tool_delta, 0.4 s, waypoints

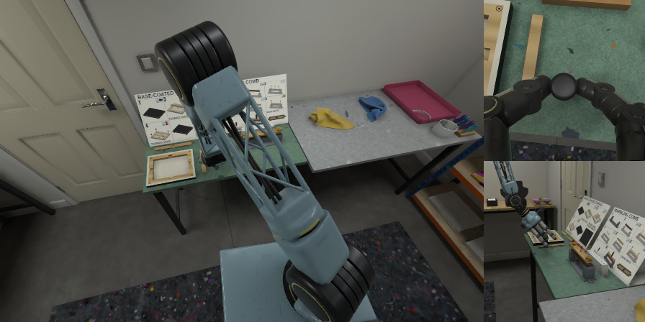R -151 860 677, -15 80 58, 96 -3 29, 22, tips 0 -25 175, 30 96 176, 0 20 177, -30 97 176. Camera 954, 0 80 60, 100 0 0

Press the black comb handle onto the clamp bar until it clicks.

R502506500500500500485t500526489i500499500m500461479r500500500
